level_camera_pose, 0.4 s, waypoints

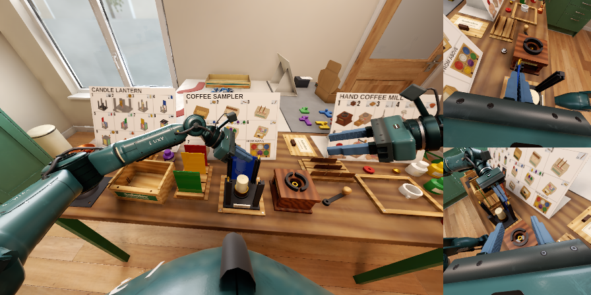R 291 242 296, -71 55 45, 53 0 85, 55. L 90 354 359, 82 57 -6, -7 0 -100, 3. Base. Camera 502, 0 65 76, 100 0 0
R573560324429555545553500585055 L522588340582557494493500400003 B500500500

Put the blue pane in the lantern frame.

L522591339581558494493500400000
